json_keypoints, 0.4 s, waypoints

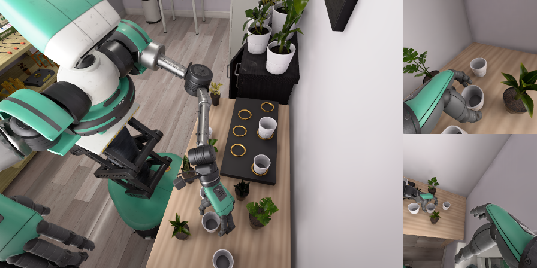R 372 -380 363, 2 14 -99, 99 -15 0, 96, tips 15 -12 123, 21 106 124, 4 106 125, -13 107 122, -28 104 102. L 561 -196 47, -12 -33 -94, -94 34 0, 69, tips 15 -5 125, 24 -88 125, 7 -89 125, -10 -40 66, -22 -39 60. Camera 645 -356 723, -30 54 -79, 91 40 -7
{"right": {"points": [369.4, -397.2, 482.0, 314.5, -371.6, 363.3, 429.2, -388.8, 363.2], "thumb": [15.0, -12.1, 123.1], "index": [21.1, 105.7, 124.2], "middle": [4.0, 106.3, 125.3], "ring": [-12.5, 106.7, 121.6], "little": [-28.1, 104.4, 102.2]}, "left": {"points": [575.0, -157.2, 159.3, 519.5, -181.1, 46.6, 602.8, -211.5, 46.9], "thumb": [15.5, -4.8, 124.6], "index": [24.2, -88.5, 125.4], "middle": [6.5, -88.5, 125.4], "ring": [-10.3, -40.0, 66.1], "little": [-21.6, -39.0, 59.5]}}

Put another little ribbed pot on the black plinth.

{"right": {"points": [369.3, -397.2, 482.0, 314.4, -371.7, 363.3, 429.1, -388.8, 363.2]}, "left": {"points": [574.5, -156.5, 157.5, 529.7, -184.2, 44.8, 591.6, -206.9, 45.0], "thumb": [14.5, -16.5, 124.6], "index": [24.1, -75.7, 125.5], "middle": [6.5, -75.6, 125.4], "little": [-21.3, -38.9, 59.6]}}
